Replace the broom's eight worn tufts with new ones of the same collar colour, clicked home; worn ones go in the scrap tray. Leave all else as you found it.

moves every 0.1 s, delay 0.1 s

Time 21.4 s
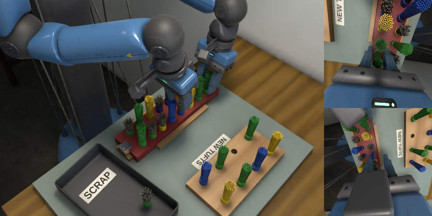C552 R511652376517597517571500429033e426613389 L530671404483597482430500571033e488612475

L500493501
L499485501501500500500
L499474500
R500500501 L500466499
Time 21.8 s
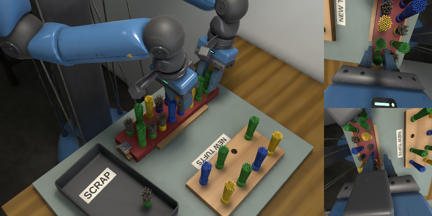C552 R511652376517597517571500429033e426613389 L530666404483597483430500571033e488612475

R501499506 L503466499
R503499512 L508471499
R507499522 L519481497
R511499531 L527490494
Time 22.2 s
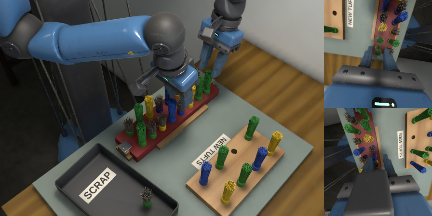C552 R513652382517597517571500429033e427613389 L534652403483597483430500571033e492613470

R514498539 L528496494
R515498544 L526499495
R515498546 L528502495
R514498545 L528505495
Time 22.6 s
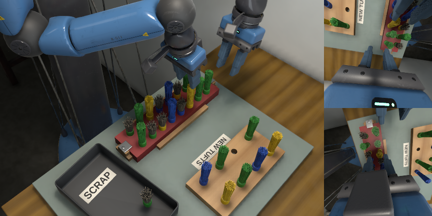C552 R519651398517597517571500429033e431612391 L545651401482597483430500571033e499613462

R513501539 L520507496
R510503531 L510506498
R506505519 L504504499
R502506509
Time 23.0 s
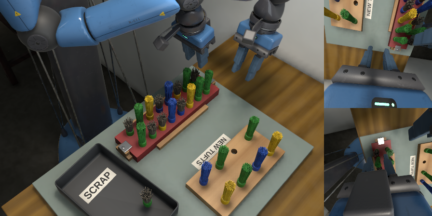C552 R524652413517597517571500429033e436611394 L552653399482597483430499571033e503613460

R501503503
L499499500
R500500500
hold
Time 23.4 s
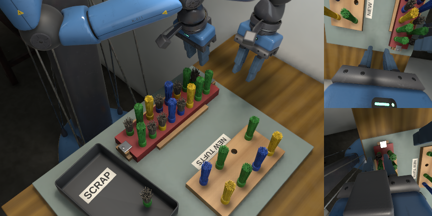C552 R524653415517597517571500429033e436611394 L552653399483597483430500571033e503613460

hold
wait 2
R500503500 L499504500
R500507500 L500510500
R500513500 L500518500499500501500
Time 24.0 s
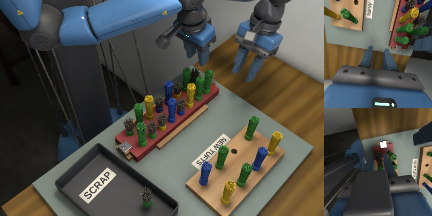C552 R524654415517597517571500429033e436611394 L552655399483597483430500571033e502613460

R500519500 L500526500497500502500
R500525500 L499534499497500503500
R499528500 L499539499497499503500
R499525499 L499536499496500503500
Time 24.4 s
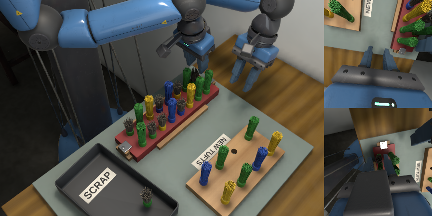C552 R524664415517597517571500429033e435612394 L552668399479596480430499571033e502613461

R500519500 L499530500497500502500
R500513500 L500520500498500501500
R500508500500500500467 L500512500
L500508500499500500500
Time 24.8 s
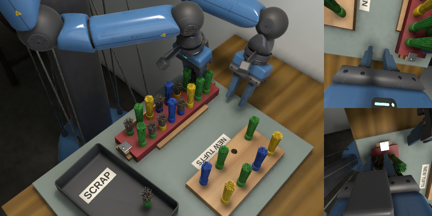C552 R524672415517597517571500429033e435612394 L552679399476594476430500571033e503613460

L500507500
L499507500
L499506499
L499508499
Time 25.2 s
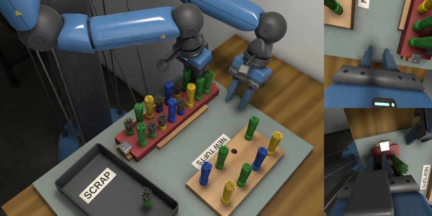C552 R524672415517597517571500429023e435611394 L552682399476594476430500571033e503613460

R500499500 L499509499
R500496500
R500491500
R500487500
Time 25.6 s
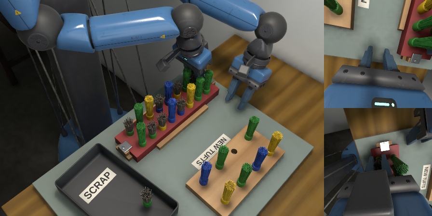C552 R524672415517597517571500429022e435612394 L552682399476594476430500571033e503613460

R500480500
R500468500 L499506499
R499467499 L499501499
R501463499 L499492499
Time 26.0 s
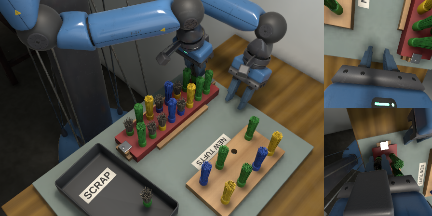C552 R524663415517597517571500429022e435612394 L552682399476594476430500571033e503613460

R500458497 L500479499
R494465487 L500464500
R487476475 L499455500
R480487463 L499451498
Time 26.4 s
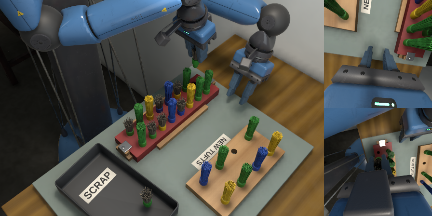C552 R523647410517597517571500429022e435612392 L552671398476594476430500571033e502613461

R477496454 L500454493501500500500
R476500450 L502465480502500499500
R477501450 L504479466502500498500
R477502450 L505490455503500498500
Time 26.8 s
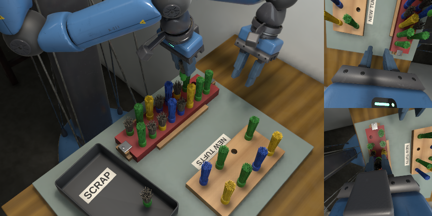C552 R512645391517597518571500429022e426613390 L552653392478595477429501571033e507612456

R476501451 L505498451504500498500
R476501450 L504502453503500497500
R476501450 L504504460502500497500
R475501450 L502506473501500498500
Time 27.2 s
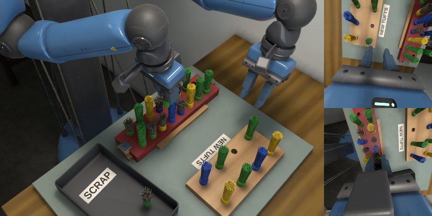C552 R502645369517597518571500429022e422613389 L554653372481597482430500571033e515609442

R476501451 L501507486
R477506451
R477511453 L501501500
R480516458
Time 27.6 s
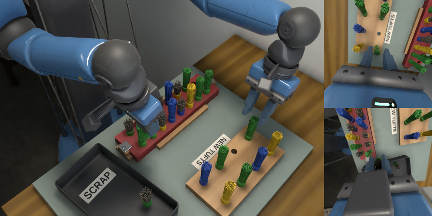C552 R491647348517597518571500429022e423613387 L554655366483597483430500571033e516608440

R483519464
R488516474
R493510484
R497505493
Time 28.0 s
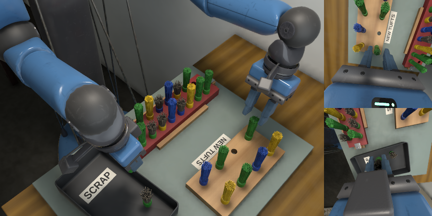C552 R484654334517597518571500429022e424613384 L554655366483597483429500571033e516608440

hold
hold
hold
hold
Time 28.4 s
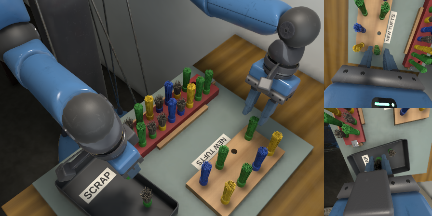C552 R483655333517597517571500429022e424613384 L554655367483597482429500571033e516608440

hold
R500504500 L500504500
R501511501 L500509500
R501521501 L500517501
R500528500 L500525501
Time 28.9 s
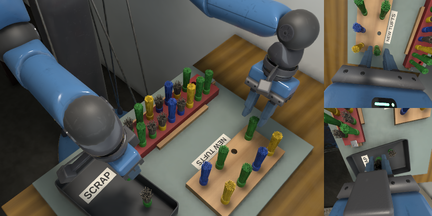C552 R484658333517597517571500429022e423613385 L554658366483597482429500571033e516608440

R500530500 L500528500
R500528500 L500527500
R500521500 L500520500
R500512500500500500511 L500512500500500499467
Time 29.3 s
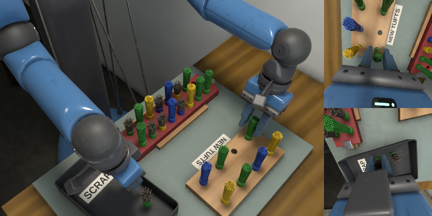C552 R484671334517597518571500429022e423613385 L554670367482597483429500571033e516608440

R500505500 L500505500
L500502500
hold
hold
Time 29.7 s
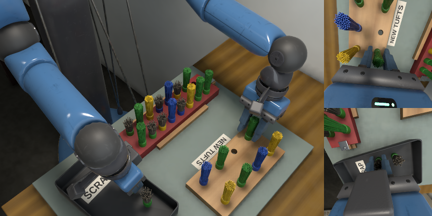C552 R484673333517597517571500429033e423613385 L554672366483597483430501571024e516608440

hold
L500499500
R499496500 L499494500
R499491500 L499488501
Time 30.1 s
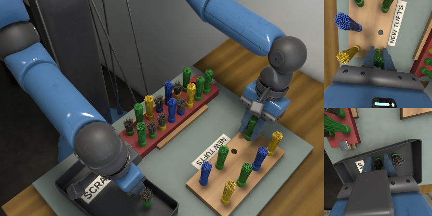C552 R484673333517597517571500429033e423613385 L554672366483597483429500571023e516608440

R500482500 L500478501
R500475501 L500468500
R501467504 L500458500
R503464508 L498453502
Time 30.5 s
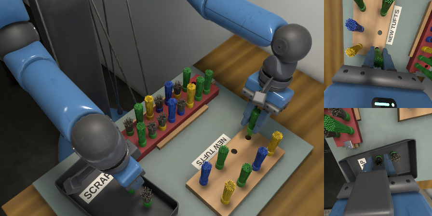C552 R484664334517597517571500429033e423613385 L554661367484597482429501571023e516608440

R507470516 L492458511
R510479525 L484469522
R513489534 L475484534501500501500
R515496539 L469495541
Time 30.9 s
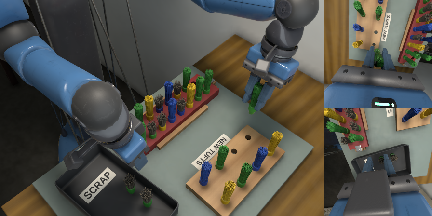C552 R487652342517597517571500429033e422613388 L550644373484597482429501571023e511610446

R515499541 L467500545
R515499541 L467500545
R516500541 L467501545
R516500540 L467501544
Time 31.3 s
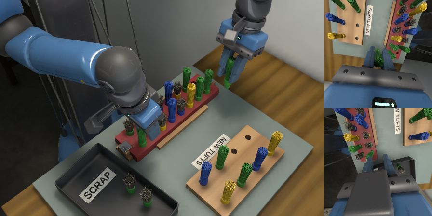C552 R495652362517597517571500429033e418613391 L534644395483597483429500571023e497613465

R516500540 L470501540
R516500539 L474500535
R514500533 L482500525
R511500526 L489500515
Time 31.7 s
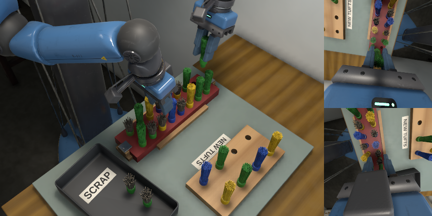C552 R501652377517597517571500429033e418613391 L523644410483597483429500571023e485611480

R508500518 L495501506
R505500510
R502500504
L500499500
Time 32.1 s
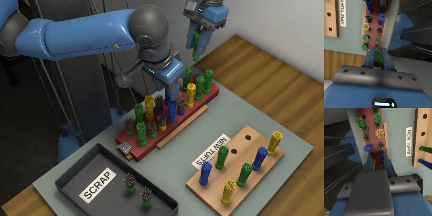C552 R504652384517597517571500429033e419613391 L522644412483597483429500571023e483610481

hold
hold
L500500500
hold
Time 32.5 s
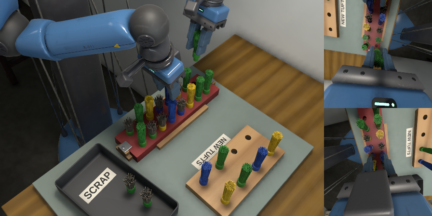C552 R504652384517597517571500429033e419613391 L522644412483597483429500571023e483610481

hold
hold
hold
L500505501
L500512501
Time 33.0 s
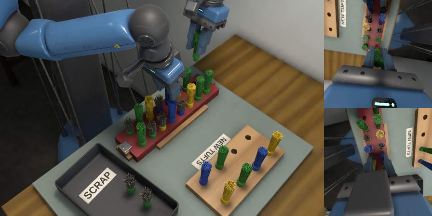C552 R504652384517597517571500429033e419613391 L522644412483597483429500571023e483610481

L500523501
L500533500
L500537500
L500536500
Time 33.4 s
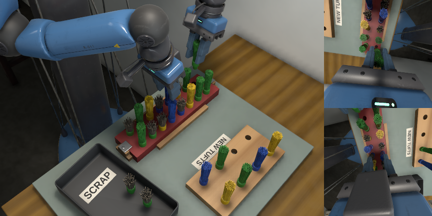C552 R504652384517597517571500429033e419613391 L522658412483597483430500571023e482610483

L500528500
L500518500
L500511500
L500508500
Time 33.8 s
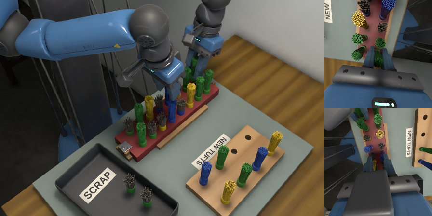C552 R504652384517597517571500429033e419613391 L522667412483597483429500571023e481610484

hold
L500501500
hold
hold
hold
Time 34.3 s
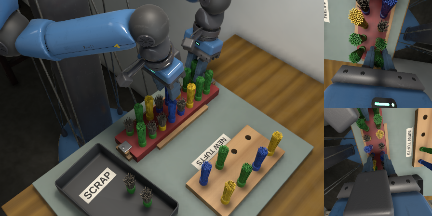C552 R504652384517597517571500429033e419613391 L522669412483597483429500571023e481610484

hold
L501499500
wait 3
L500503500
L500506500
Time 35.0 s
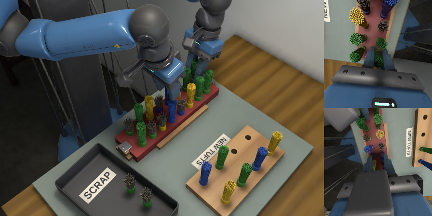C552 R504652384517597517571500429033e419613391 L522670412483597483429500571023e481610484

L500507500
L500506500
L499508500
L499510500
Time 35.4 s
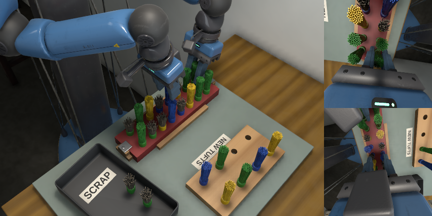C552 R504652384517597517571500429033e419613391 L522671412483597483429500571023e481610484

L499511500
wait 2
L500512501
hold
L500514500
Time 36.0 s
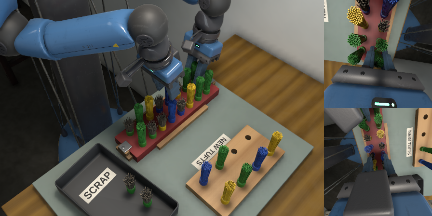C552 R504652384517597517571500429033e418613391 L522671412483597483429500571023e481610484

hold
L500514500
hold
hold
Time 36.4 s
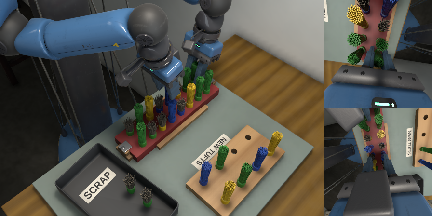C552 R504652384517597517571500429033e419613391 L522671412483597482429500571023e481610483

L500506500
R502500499 L500499501
L500498501
hold
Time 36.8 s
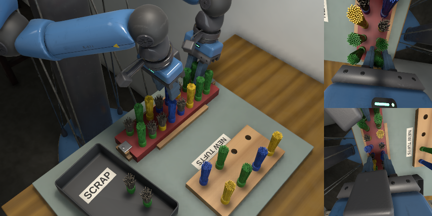C552 R505652384517597517571500429033e419613391 L522671412483597483429500571023e481610484

hold
L500497500500500500510
L500497500500500500509
hold
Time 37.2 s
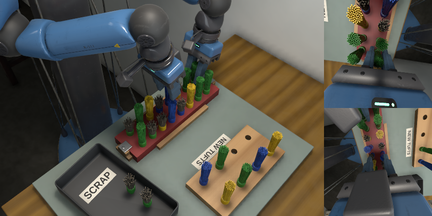C552 R505652384517597517571500429033e419613391 L522671412483597483429500571023e481610484

hold
L500499501
L500496501
L500489500
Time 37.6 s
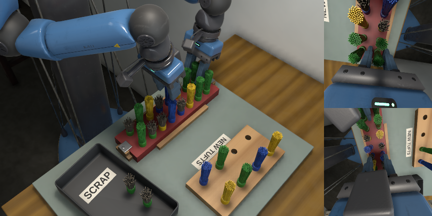C552 R504652384517597517571500429033e419613391 L522670412483597483429500571032e481609484

L500478500
L500468500
L501466498
R500500501 L504470494
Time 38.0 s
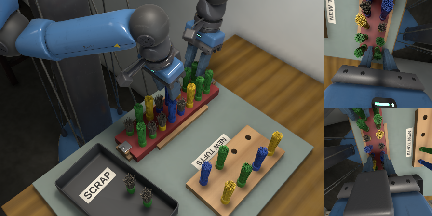C552 R504652384517597517571500429033e419613391 L522657412483597483429500571032e481610483

R502499505 L513479484
R504499510 L522488473
R509499519 L528495465
R513499528 L530499463
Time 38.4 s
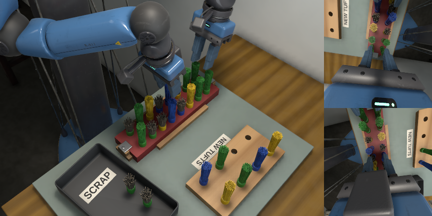C552 R506652389517597517571500429033e420613391 L530651401483597483429500571032e491613471

R514500532 L528502466
R512501531 L524504472
R508504522 L515506482
R504506512 L507506491
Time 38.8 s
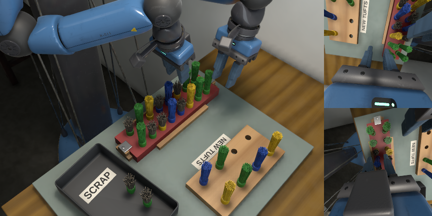C552 R512652400517597517571500429033e424613391 L540652389482597483429500571032e501613459

L502504496
hold
R499500500
hold
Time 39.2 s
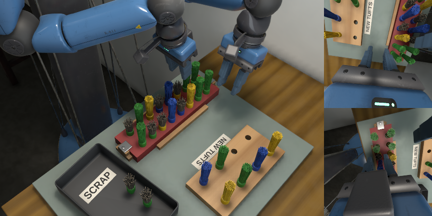C552 R512653402517597517571500429033e424613391 L541653388483597483429500571032e502613459

hold
hold
hold
R500503500 L500504500
R500507500 L500510500
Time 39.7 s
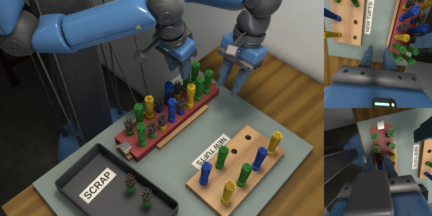C552 R512654402517597517571500429033e424613391 L541655388483597483429500571032e502613459

R500513500 L500518500
R500519500 L500526501
R500525500 L500535501
R500527500 L500540500
